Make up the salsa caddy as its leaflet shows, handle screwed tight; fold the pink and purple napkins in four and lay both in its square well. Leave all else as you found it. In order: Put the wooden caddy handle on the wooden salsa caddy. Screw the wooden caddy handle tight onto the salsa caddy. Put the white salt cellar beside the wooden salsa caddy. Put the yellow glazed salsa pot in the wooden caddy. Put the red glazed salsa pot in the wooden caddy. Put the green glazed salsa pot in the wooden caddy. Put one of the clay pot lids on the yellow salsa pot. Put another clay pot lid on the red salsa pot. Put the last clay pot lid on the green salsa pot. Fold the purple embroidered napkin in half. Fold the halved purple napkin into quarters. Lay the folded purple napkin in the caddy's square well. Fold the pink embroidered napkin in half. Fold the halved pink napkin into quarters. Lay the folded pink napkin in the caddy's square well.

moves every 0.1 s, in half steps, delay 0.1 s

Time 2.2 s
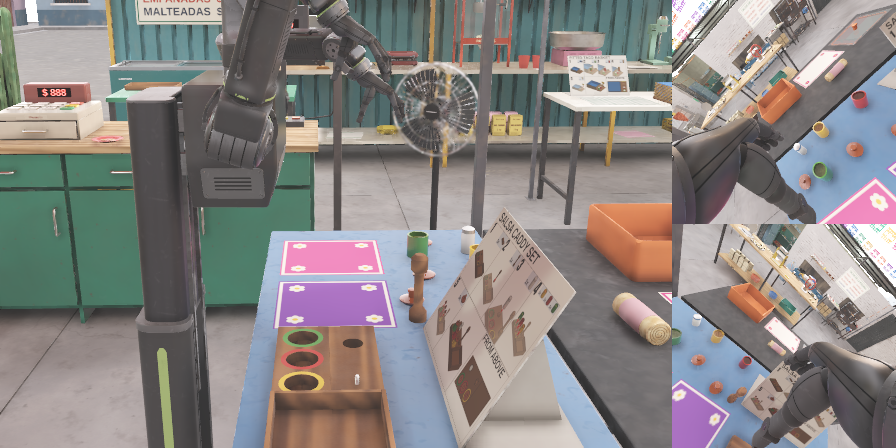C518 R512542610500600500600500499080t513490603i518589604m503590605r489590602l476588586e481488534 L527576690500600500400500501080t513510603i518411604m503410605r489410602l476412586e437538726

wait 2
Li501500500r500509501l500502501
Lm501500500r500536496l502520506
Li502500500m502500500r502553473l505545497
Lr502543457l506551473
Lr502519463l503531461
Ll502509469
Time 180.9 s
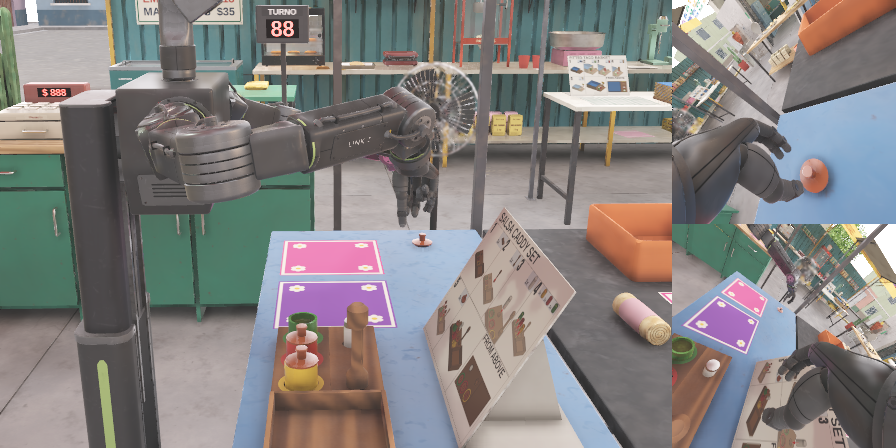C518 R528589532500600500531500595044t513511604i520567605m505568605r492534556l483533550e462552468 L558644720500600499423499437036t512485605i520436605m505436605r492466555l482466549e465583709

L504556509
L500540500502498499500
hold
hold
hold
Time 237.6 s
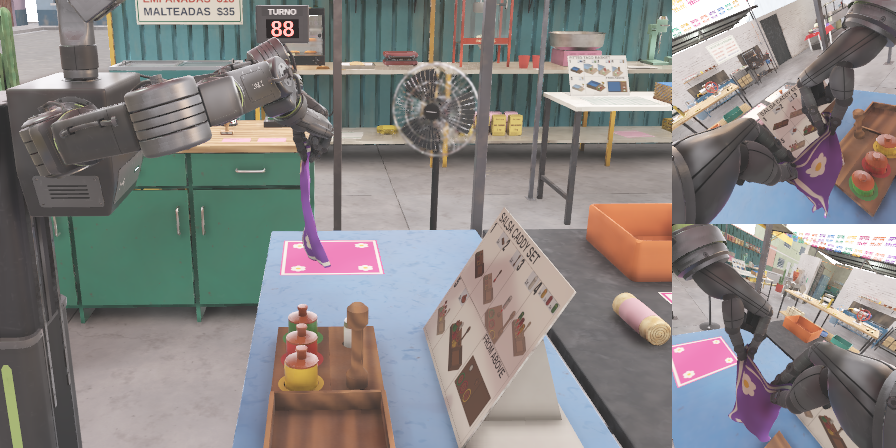C518 R487575579490592538589491545000t513531605i520540605m505541606r492535550l482534545e444541481 L486575598496596472404505529000t512468606i520459605m503461606r492464547l482465543e444556686

B502432500
B502432499
B501434499
B501436500
B501440500
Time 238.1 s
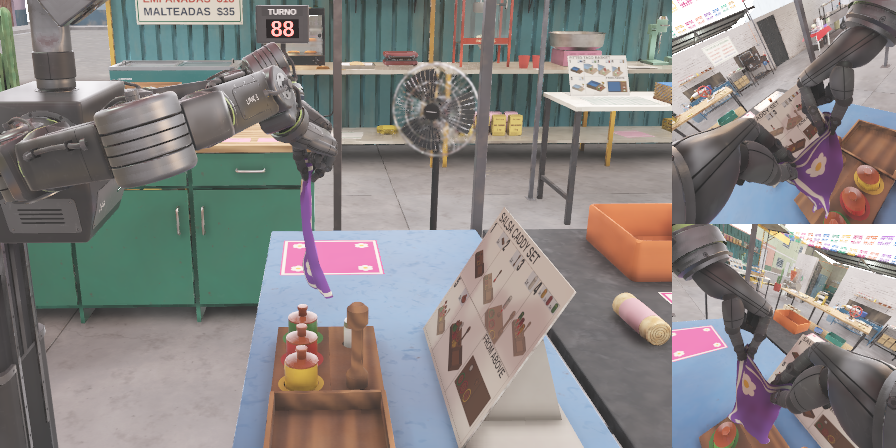C518 R489575543490592538589491544000t513531605i520540605m505541606r492535550l482534545e445541445 L488575562496596472405504529000t512468606i520459605m503461606r492464547l482465543e446556651

B501445500
R497498503 B501450499
B501456499
B501464500
B500472500
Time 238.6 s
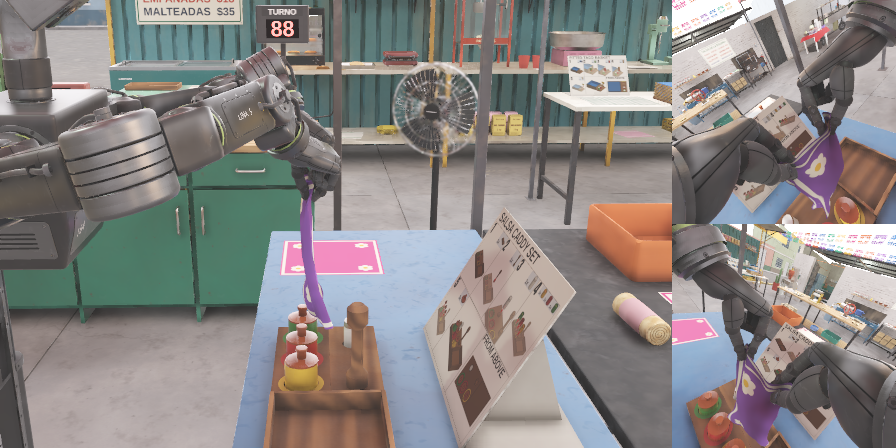C518 R490575514490592538589491544000t513531605i520540605m505541606r492535550l482534545e446541417 L489575533496596472405504530000t512468606i520459605m503461606r492464547l482465543e447556623

B500479500
B500487500
hold
hold
hold
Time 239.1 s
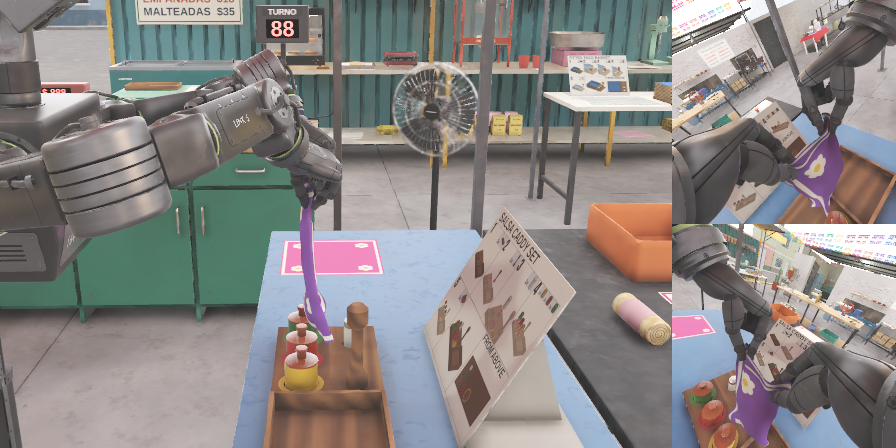C518 R490575505491592538589491544000t513531605i520540605m505541606r492535550l482534545e446541407 L489575523496596472405505530000t512468606i520459605m503461606r492464547l482465543e447556613

hold
hold
hold
hold
hold
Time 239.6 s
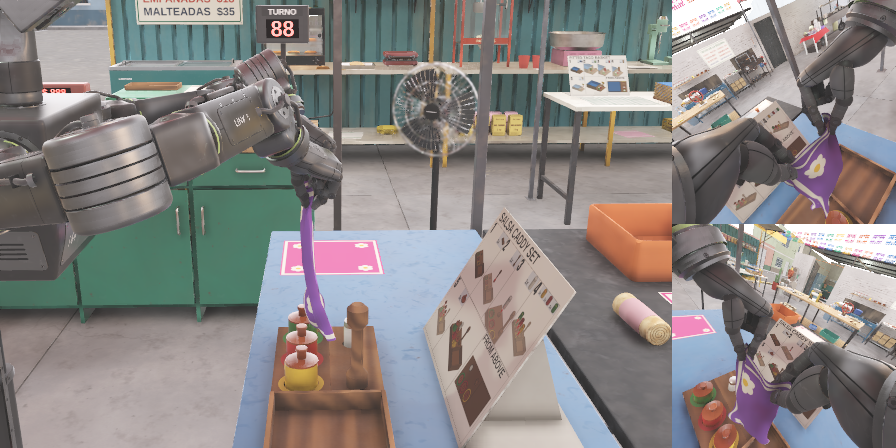C518 R490575505490592538589491544000t513531605i520540605m505541606r492535550l482534545e446541407 L490575524496596472405505530000t512468606i520459605m503461606r492464547l482465543e447556613

hold
hold
hold
hold
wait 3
R502500484500502500500 L504498485500502500500e510488487
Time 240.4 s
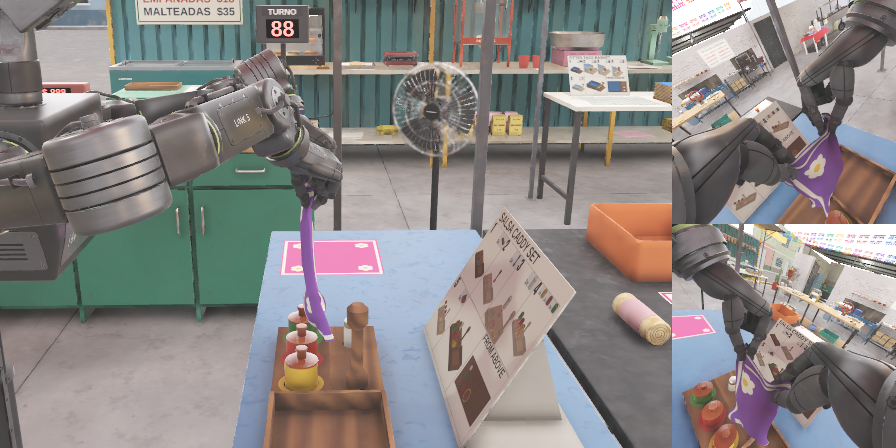C518 R490575505490592538589491544000t513531605i520540605m505541606r492535550l482534545e446541407 L490575524496596472405505530000t512468606i520459605m503461606r492464547l482465543e447556613

R508500464500506500500 L511498465500504500500e519476474
R517500434500508500500 L524498435500508500500e533456451
R526500410500512500500 L533500409500510500500e546462430
R533506396500512500500 L542506397500512500500e554480413
R539518398500512500500 L549516398499512498500e552496410
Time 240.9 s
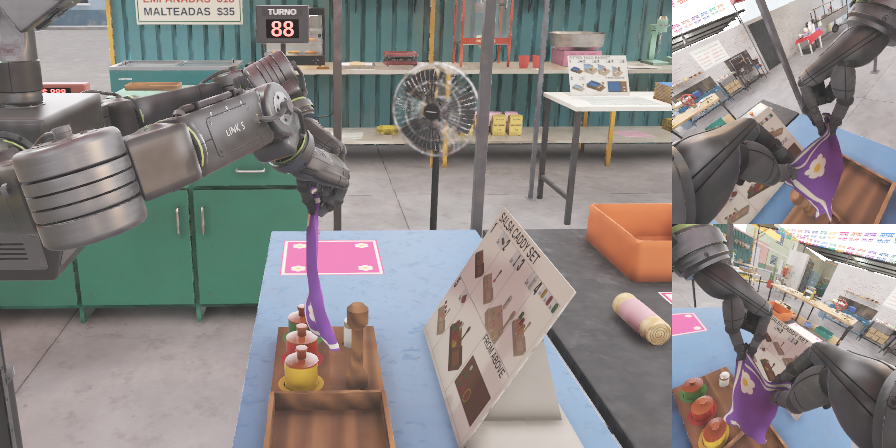C518 R493575495492592538591491540000t513531605i520540605m505541606r492535550l482534545e442543402 L494575514494596473406504534000t512468606i520459605m503461606r492464547l482465543e452550607

R545542419500510500500 L554542418499510498500
R550566445500508500500m500496498 L557568445e534548442
R547586473t500509497i498496498 L549586472
R537594490t501510497i498495498m499495497r499500499l500500499 L539594490
R522594499t501512496r499500498l500501499 L523594499
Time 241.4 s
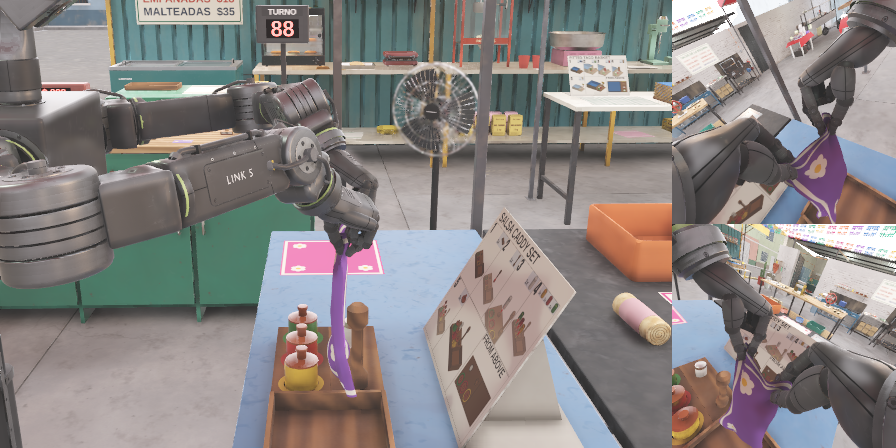C518 R503587481494592539594491534000t513531605i520541605m506541606r492535550l482534545e436549396 L505586499492596473408504539000t512468606i520459605m503461606r492464547l482465543e460554592

R509588500t501513496i498494498m499494497 L509590500
R498582501t501514495i497493497r500501498l500501499 L498584501499500498500
R491580500t500510497i498495498m500495498 L492582501
R485580500t500507498i499497499m500497498r501500500 L486582502e495540504
R476578500r500499501l500499501e499528498 L477578501
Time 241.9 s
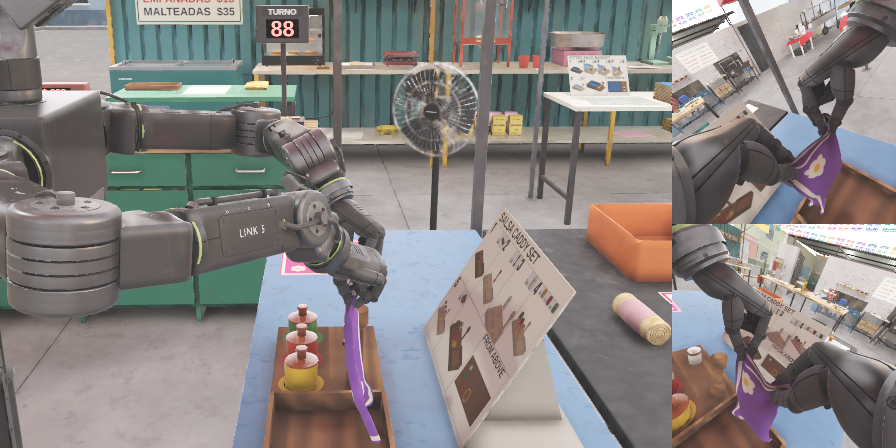C518 R505605480494592539594491534000t513531605i520540605m505540606r491536547l482535543e438556397 L507605499493596473408504539000t512468606i520459605m503461606r492464547l482465543e460565591

R461572500500496500500r500499502 L458572499500498500500
R445562498500494500500 L439562496500494500500
R434560494500492500500l501500501 L428560494500492500500
R431562493500492500500r500500501 L425562493500492500500
R436566493500492500500 L430568494500494500500
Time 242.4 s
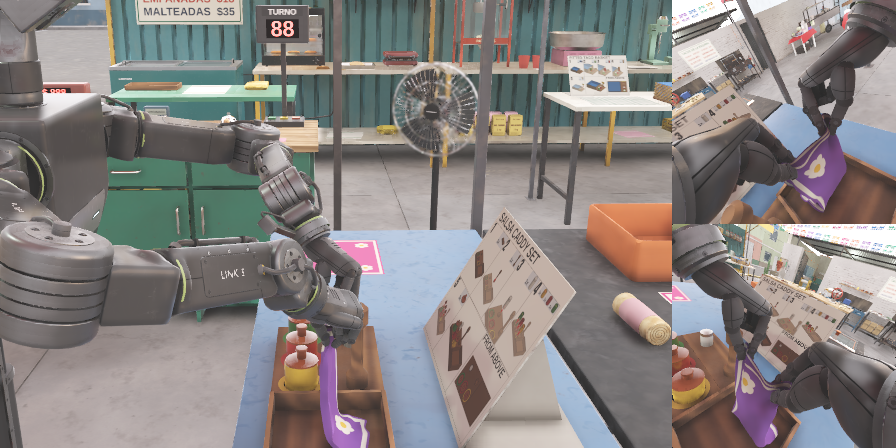C518 R496619479493592539592491537000t513532605i520541605m505541605r492535549l482534545e435562395 L497619498494596473407505536000t512468606i520459605m503461606r492464547l482465543e459574592

R443572494498492501500 L439572494502494499500
R455576496497492499500 L449576494504492500500
R462578497496492500500 L457578492506492499500e493546479
R470570496 L466570493507494501500
R477558497496496502500 L474558496506494499500
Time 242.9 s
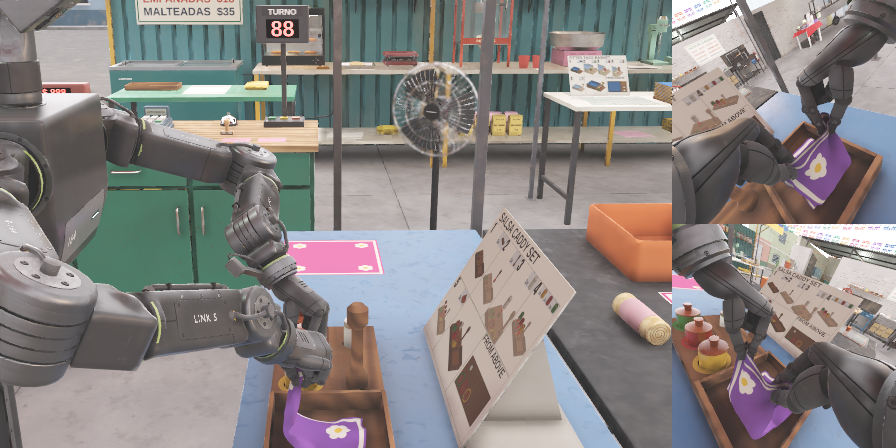C518 R486635478491593537590491542000t513532605i520541605m505541605r492535550l482534545e431569393 L486635497496597475405504531000t512468606i520459605m503461606r492464547l482465543e456585591

R484536498498496501500 L484536498504496500500
hold
R496504502
hold
hold
hold
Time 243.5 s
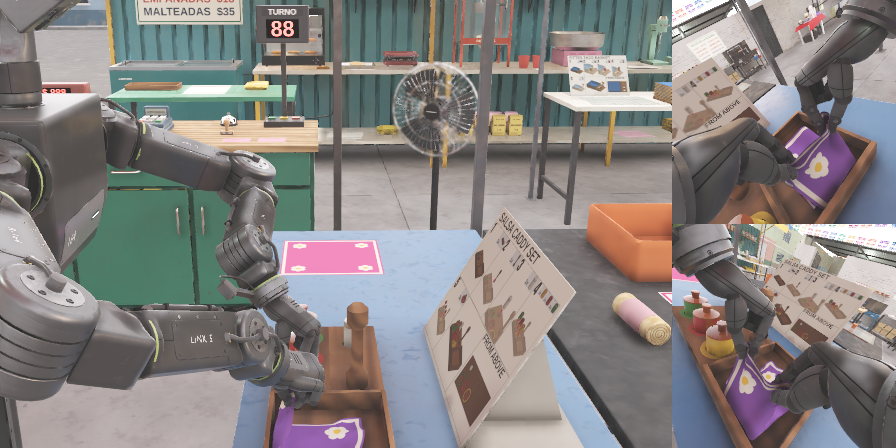C518 R484641477490593536589492544000t513532605i520541605m505541605r492535550l482534545e431573393 L484641496496597477404503529000t512468606i520459605m503461606r492464547l482465543e455589589

hold
hold
R499498503 L497498503
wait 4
R510508502496500506500 L509508500505500507500
R522520501495502513500 L523518499508500514500
R540532502492502521500e561480541 L540530498514498522500
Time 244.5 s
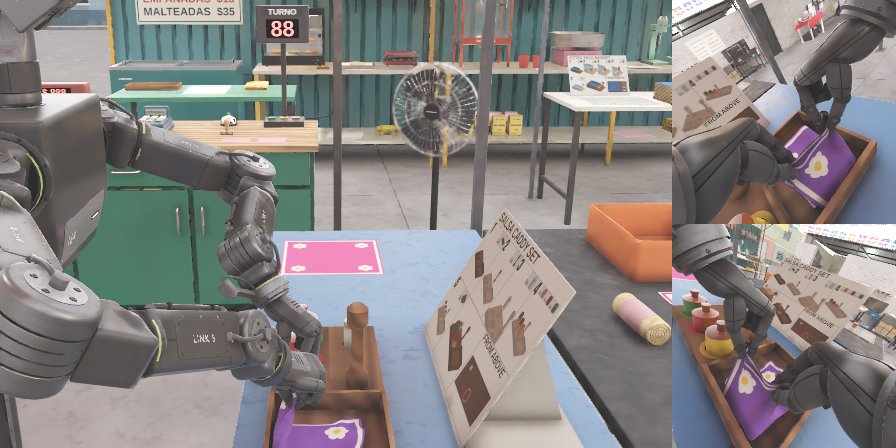C518 R485642478489593535589494544000t513532605i520541605m505541605r492535550l482534545e431572393 L484642496494598479404501529000t512468606i520459605m503461606r492464547l482465543e456589588

R551540502489502524500e573474553 L553540497517496525500
R557544501487502525500t500508497i499496498m500496498 L558544499518496527500
R559546500489502524500t500510497i498495498m500495498r500500499 L556548499517496525500
R555544502492502521500t501511497r500501498l500500499 L553544501514496522500
R550542504494502516500t501512496i498494498m499494497 L548542501512496517500
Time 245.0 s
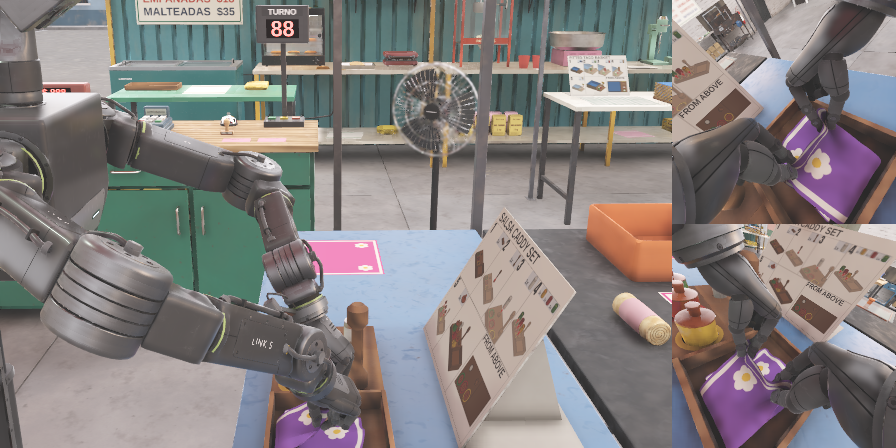C518 R495651477473592529589513543000t513532605i520541605m505541606r492535549l482534545e445569403 L495651496477597490406480526000t512468606i520459605m503461606r492464547l482465543e459587579

R541538504494502511500t501513495i498493497l500501498 L540538502507498512500
R532532503497502508500r500500499 L531532502505498507500t502482494m501507496
Rt500508497i498498499m501499498r500499501l500500501 L519520503t501489496i500503498m502501497r500501501l500500501
R505508502t500497499i500507500m501509499r500498503l501499503 L505508502t501501498i501493500m502492499r500501503l500501502
R494500502t499490500i500511500m501515500r500498506l500499504 L496500502t500509499i500487501m501485500r500502507l501502506
